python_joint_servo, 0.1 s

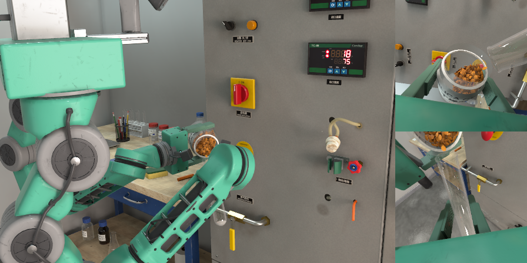R joints 5 -31 44 116 103 -129 -5, 362 -71 233, 24 80 -56, 96 -29 0, 31. L joints -56 -36 43 115 -56 -78 -19, 406 17 339, 99 13 6, 4 14 -99, 79. Torso joints 343. Base. Camera -107 -959 649, 42 87 -25, 89 -45 -4
right.servo_j([0.088, -0.538, 0.769, 2.029, 1.794, -2.250, -0.084])
right.gripper.move(0.031)
left.servo_j([-0.983, -0.628, 0.749, 2.006, -0.986, -1.365, -0.328])
left.gripper.move(0.079)
torso.move(0.343)
base.move(0.000, 0.000, 0.000)

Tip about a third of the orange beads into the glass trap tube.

right.gripper.move(0.000)
left.servo_j([-0.986, -0.628, 0.751, 2.002, -0.997, -1.360, -0.351])
left.gripper.move(0.073)
